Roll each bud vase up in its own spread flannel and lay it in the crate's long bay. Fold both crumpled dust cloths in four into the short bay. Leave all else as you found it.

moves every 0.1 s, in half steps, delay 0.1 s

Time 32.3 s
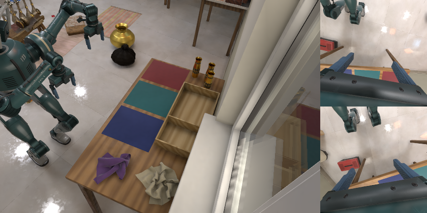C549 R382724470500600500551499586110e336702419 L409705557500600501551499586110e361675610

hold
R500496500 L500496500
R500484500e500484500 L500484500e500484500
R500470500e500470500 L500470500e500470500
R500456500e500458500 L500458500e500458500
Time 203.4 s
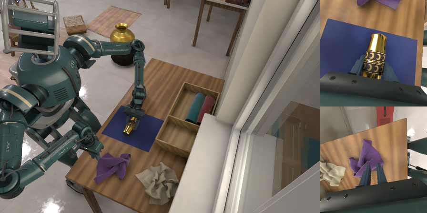C549 R437745383513599495408514537016e382690327 L472770445481587454407500537048e473698540

L500506500
L500504500
L500498500
hold
hold
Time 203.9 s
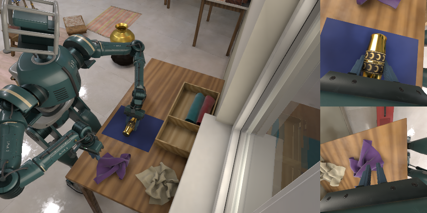C549 R437745383513599495408514537016e382690327 L472771445481587454407500537048e473698540

hold
hold
hold
L500500500500500500516
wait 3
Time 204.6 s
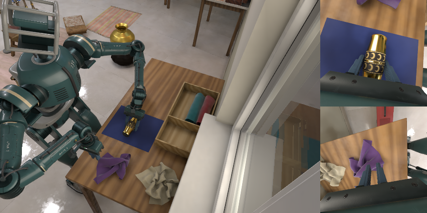C549 R437745383513599495408514537016e382690327 L472771445481587454407500537063e473698540

hold
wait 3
R509500505500500500520 L501496502
R520502512 L503488505502500499500
R536502520501500502500 L504478507505500497500
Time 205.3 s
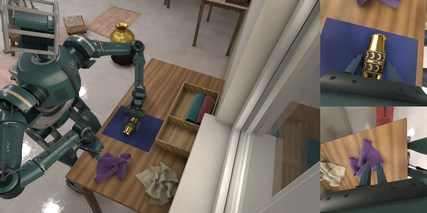C549 R438745383513599495408514537017e383691327 L472771446481587454407500537064e473698540

R548504528501500504500 L504468507505500497500
R561504535501500504500 L506462510507500498500
R568504539501500504500 L509458513509500496500
R571504542 L516460517512500495500
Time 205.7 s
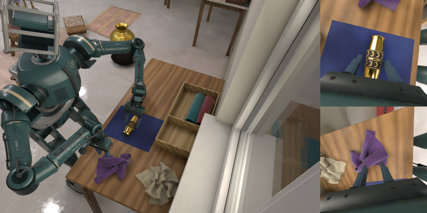C549 R450746390510599496408511538036e399692334 L473763448483589458407500537064e474693541

R566504539501500502500 L521466516510502494500
R543502524 L516480511507502498500
hold
R500500500
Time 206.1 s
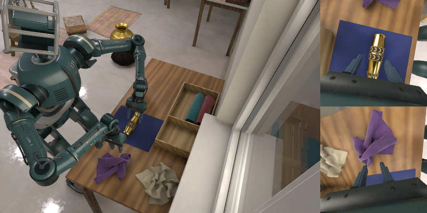C549 R461747396508600496408509538036e408693340 L477757450485592464407500538064e474690542

hold
R505500504 L504500501501500498494
R531502517501500502500 L526496509507500496500
R558504532503498505500 L552492520516500494500
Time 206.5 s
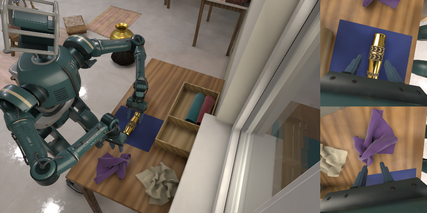C549 R462747397508600496408509538036e410694342 L477757451486593465407501538059e474690541

R572506540 L571492528521500491494
R571506542501500504500e558496559 L577496529523500490500e511478476
R568508541501500504500 L573498528523498490494e514478471
R568516541501500502500 L574500526521498491500
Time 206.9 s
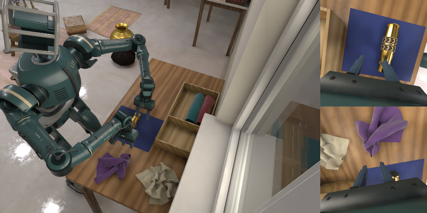C549 R476748406504600498407505537036e422694354 L492756456492598480407500538048e477686536

R560530537501500502500 L570506523521500491494
R553540535501500504500 L568512518521500491500
R546548529501500502500 L556524509517500492496
R539554525501500502500 L543536501512500495500
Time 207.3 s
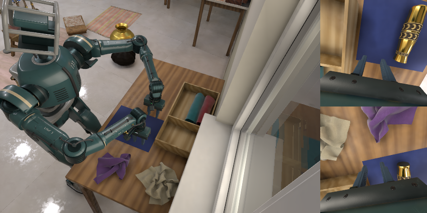C549 R489755414501600499407501537036e430697368 L507757461498600494407500537036e479686529

R526552518 L530542498507500496500
R516546509 L520542495505500497500
R510540503 L511536497
R504534499 L507528498
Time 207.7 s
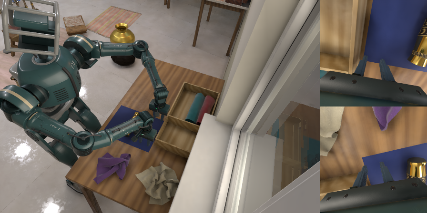C549 R494765417500600499407500537036e432702376 L513766460500600500407500537036e481690523

R502524501 L502520499
R502514499 L501512498
hold
R500502500
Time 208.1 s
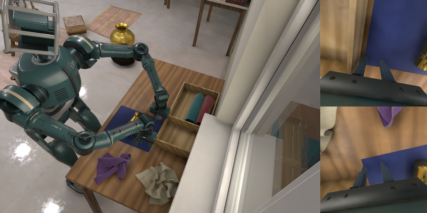C549 R495769417500600499407500537036e432704377 L513770460500600500407500537036e481691522

hold
hold
R500504500502500501500 L502504501
R500510500 L500510500
R500512500 L500514500
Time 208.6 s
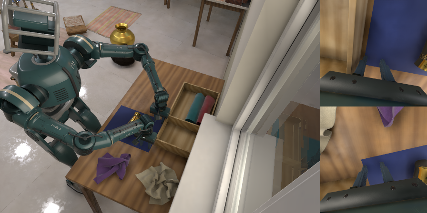C549 R495770417500600500407500537036e432704377 L514770460500600500407500537036e481691522

R500512500 L500514500
R500510500 L501510498
R500510500 L500510500
hold
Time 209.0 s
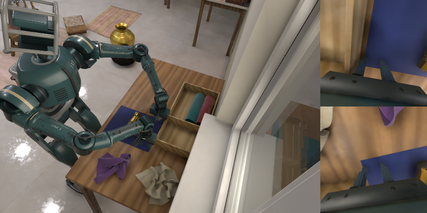C549 R495771417500600500407500537036e432705377 L514772460500600500407500537036e480692522

hold
R500508500 L500508500
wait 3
R498508499500500500494 L498508499501500498494
R496508501 L494506500
R491508502 L491508502500500500494
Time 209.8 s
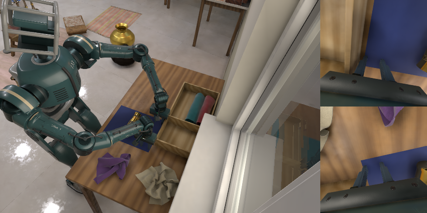C549 R494771417501600500407500537030e431705376 L513772460501600500407501537030e480692522

R491508504499500502494 L493508504500500500494
R489508503 L490506506
R491508504499500502494 L493506504500500500494
R489508503 L491508504
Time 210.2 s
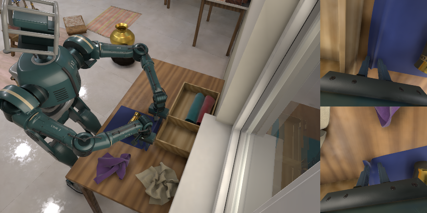C549 R493771418500600500407500537019e431705375 L511772461501600500407500537018e480692523

R489508503499500502494 L493508504500500500494
R491508502 L490508506
R496508501499500502496 L495508503500500500496
hold
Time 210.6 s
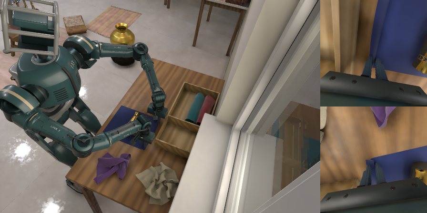C549 R492771418500600500407500537009e431706375 L510772461501600500407501537008e480692524

R498508499500500500497 L499508502499500502497
hold
R496508499499500502497 L499506502502500501500
hold
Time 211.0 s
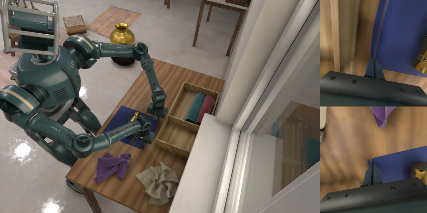C549 R492771418501600500407501537002e431706375 L510772461500600500407500537002e480692524

hold
R496502499499500502504 L498500501500500500500
R494494500500500500500 L497492503
R493478502 L493476504499500498500
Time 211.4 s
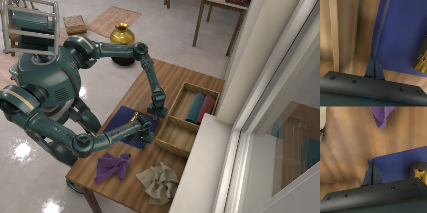C549 R491771418500600500407500537002e430706374 L510771462500600500407500537002e480692525

R491464504499502498500 L488462505
R486456507497502495500 L486456507499500496500
R484454506497500495500 L486456507497500495500
R481456507497500495500 L481458507497500495500
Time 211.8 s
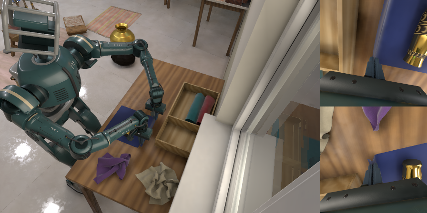C549 R489764419503600499407503538002e430703371 L507764463503600499407504537002e479689528

R479460509497500495500 L478460511499500496500e494472523
R475464510499500496500 L474462512499500496500e493472527
R472466511499500496500e496482484 L470466512497500495500e492482531
R468470512497500495500 L467470514498500493500
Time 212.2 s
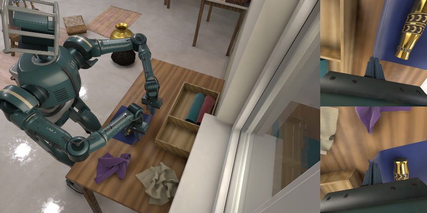C549 R483754421507600498408508538002e429699366 L501754465508600497408508537002e477683536

R465472515497500495500 L465474515498500493500
R462482517497500495500 L462482517497500495500
R462484517497500495500 L460484516497500495500
R458490518498500493500 L458490518498500493500
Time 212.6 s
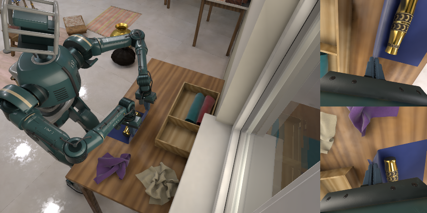C549 R475749425512599495408513537002e428697364 L493750468512599495408513537002e474681543

R456496517498500493500 L458496518498500493500
R458504518498500493500 L458502516498500493500
R460510516496500493500 L458510516498500493500
R460516516496500493500 L460518516496500493500
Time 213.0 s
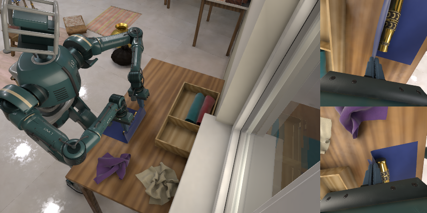C549 R466750428517598493409519537002e427698362 L484750472518598493409519537002e471682548

R463522515496500493500 L463524515496500493500
R469528514496500493500e501510504 L467530514496500493500e490510514
R474534512498500493500 L475534510496500493500
R481536507498498493500 L481536507498500493500
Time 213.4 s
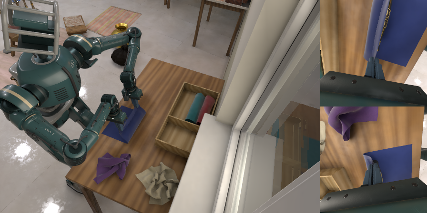C549 R459756431523597490410525537002e427700363 L477756475524597490410526536002e468685552

R486538505 L486536505
R491532504 L491532504
R493526502 L495526503
R495518503 L496520501
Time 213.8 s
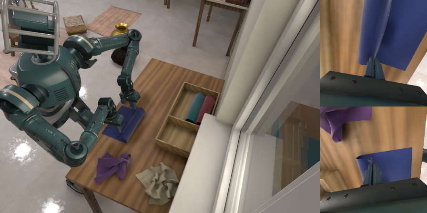C549 R457762432525596490411527536002e426704364 L475763476525596490411527536002e468688552

R498512501 L498512501
hold
hold
L500500500
R500500500
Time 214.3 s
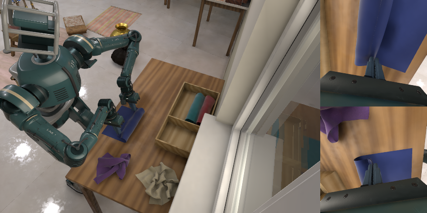C549 R456764432525596490411526536002e426705364 L475764476525596490411527536002e468689552

R500500500500500500515 L500500500498500499515
R500500500500500500514 L500500500498500499514
hold
hold
hold
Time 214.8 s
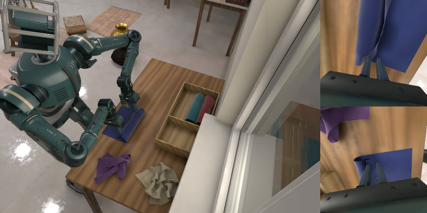C549 R456764432525596490410526536016e426705364 L475764476525596489411527536016e468689552

R498498501 L500498500
R498494501 L498492501
R495488503 L495486503
R493484502 L493480504502500501500
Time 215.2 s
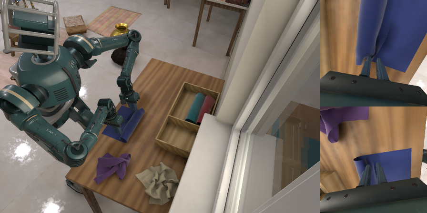C549 R456763432525596490411527536016e426704364 L474763476525596489411527536016e467689553

R493478502 L493476502503504503500
R496474501501502504500 L494474500505510505500
R498470501504502509500 L498472501507516506500
R499470502505500512500 L499472502508520508500
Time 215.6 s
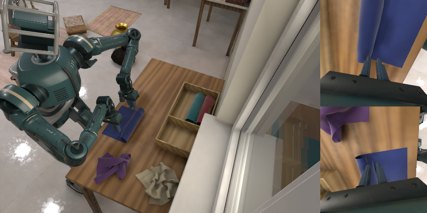C549 R455758433523597491410524537016e426702364 L473758476522597491412524541016e467686553

R502474501504500509500 L502476501508518508500
R502482499502500507500 L502484499507512506500
R500492500 L500494500503506503500
hold
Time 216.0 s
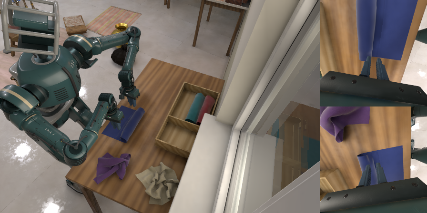C549 R455753433517598493409518537016e427701364 L473754476517598493416518551016e468684553

R500500500 L500500500
hold
hold
hold
R499496489 L500500492500502500524e508494488
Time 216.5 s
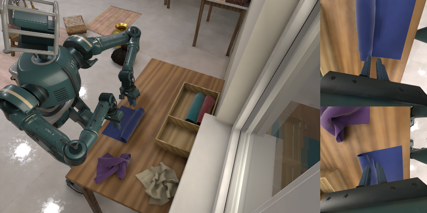C549 R455753433516598493409518537016e427701363 L473754476516598493416517552016e468684552

R498494477501500502500 L501500480502506501500
R495490457503500505500 L504498464504512501500
R493486442503500505500 L505498452503514503500
R493482434503500505500 L503496445503516503500
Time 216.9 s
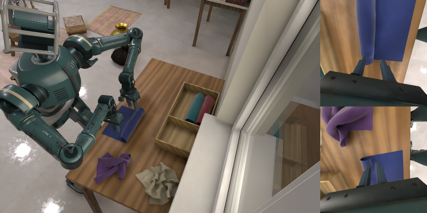C549 R454751425514599495408515537016e422699356 L474753469515599494420516558040e473683545

R493480434502500507500 L503496443505518504500
R492480431500500506500 L506498441505518504500
R492482429500500506500 L506498441503518503500e525492438
R492482429502500507500 L504502447503516503500
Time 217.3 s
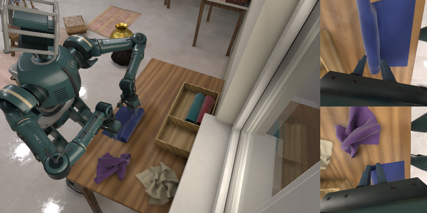C549 R452747410510599496408511537016e413696345 L475753457511599496428511569040e479682531

R492482431502500507500e452480456 L506504454501512502500
R494482432503500505500e451480460 L508510465
R492482431502500507500e452482464 L509514474500502500500
R492482431502500507500 L508516479
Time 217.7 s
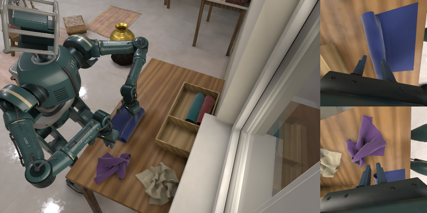C549 R451743395505600498407506537016e402692336 L477755449510599496432510573040e481683522

R494480432500500506500 L507514481
R493482434501500504500 L507514481
R492484438503500505500 L509514482
R495488451503500505500 L506510487
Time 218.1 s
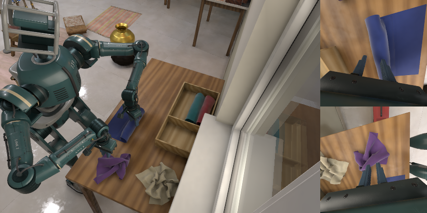C549 R449739381502600500407501537016e392690330 L478758445510599496432510573040e482685518

R496490468 L504506493
R498496485 L503504497
hold
hold
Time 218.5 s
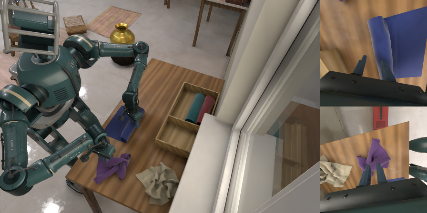C549 R449738377500600501407500537016e390689329 L479759444510599496432510573040e482686517

hold
L500500500
L500504500
L500506500
L500506500
L500506500
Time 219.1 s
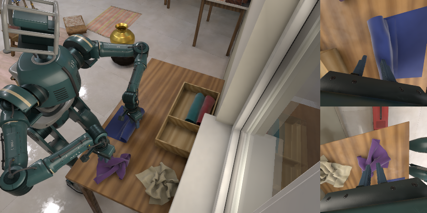C549 R449738377500600500407500537016e390689329 L479759444510599496432510573040e482686517

hold
L500504500
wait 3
L498504501
L491504504
L486504507
L486506507
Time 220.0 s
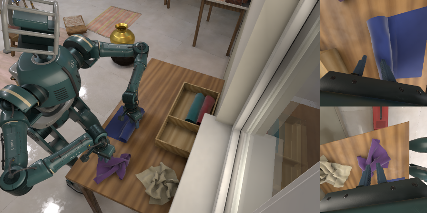C549 R449738377500600501407500537016e390689329 L478759444510599496432510573040e482686517

L486506507
L486506507
L486508507
L486508507
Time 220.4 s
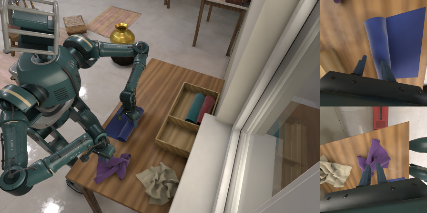C549 R449738377500600500407500537016e390689329 L475759445510599496432510573040e482686518

L486506507
L486506507
L486506507
L488506507
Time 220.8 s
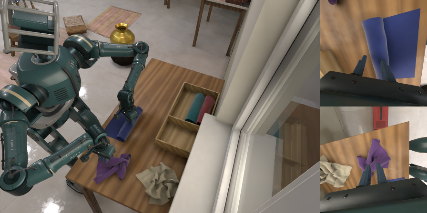C549 R449738377500600501407500537016e390689329 L472759446510599497432509573040e482686518

L488506505
L486506507
L486508507
L486508507
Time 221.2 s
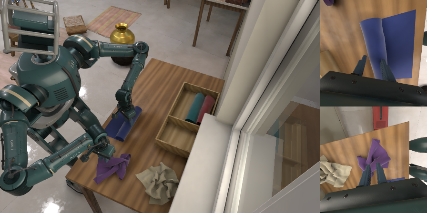C549 R449738377500600501407500537016e390689329 L470760447510599496432510573040e482687519

L486508507
L488508507
L488506507
L488504505
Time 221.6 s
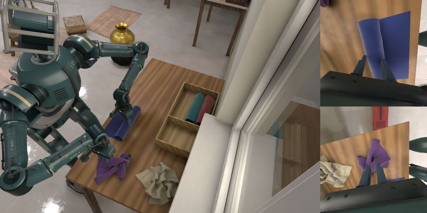C549 R449738377500600501407500537016e390689329 L466760449510599497432509573040e481688519

L488502505
L488502507
L486500505
L486502505
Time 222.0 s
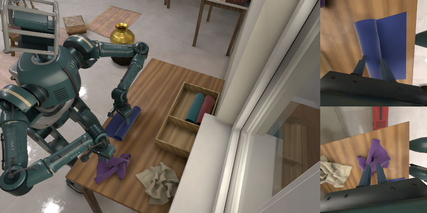C549 R449738377500600501407500537016e390689329 L464761450510599496432510573040e481688520

L486504505
L486504507
L486504507
L486506507
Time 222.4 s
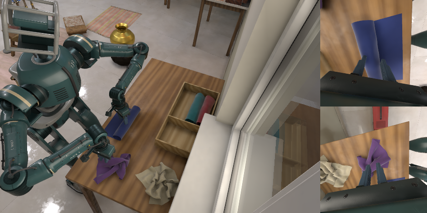C549 R449738377500600500407500537016e390689329 L462760450511599496432510573040e481688520

L485506508
L485506508
L486506507
L486506507
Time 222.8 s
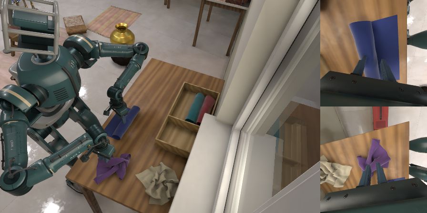C549 R449738377500600500407500537016e390689329 L459760452511599496432511573040e481689520

L485508508
L485508508
L483506508
L486506507
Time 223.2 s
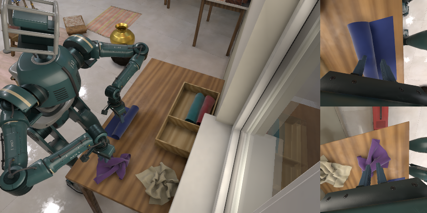C549 R449738377500600500407500537016e390689329 L456761453511599496432511573040e481690520

L486506507
L486506507
L486506507
L488504505
